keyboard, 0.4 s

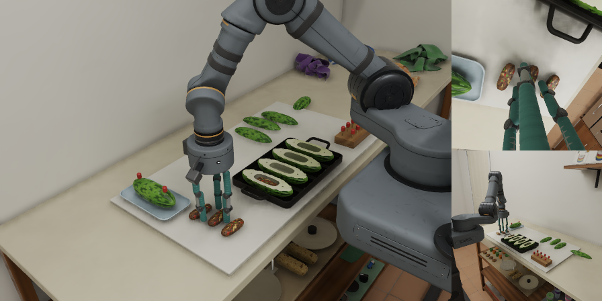R -61 634 792, 0 100 0, 93 0 36, 48. Base. Camera 671, -3 51 86, 100 6 0

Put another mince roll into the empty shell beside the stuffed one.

> x16
